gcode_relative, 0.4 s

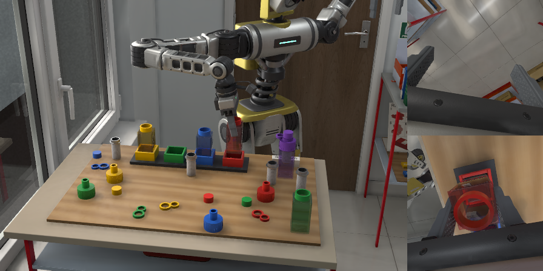R 291 -326 145, 13 18 -98, 79 -61 0, 50. L 277 293 455, 0 0 -100, 0 100 0, 110. Base. Camera 1627 -1169 847, -80 43 -42, 48 88 0

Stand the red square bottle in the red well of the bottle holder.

T1 G91 G1 X-0.6 Y-0.6 Z-15.2 A0.4 B-0.2 C0.4 S45.9
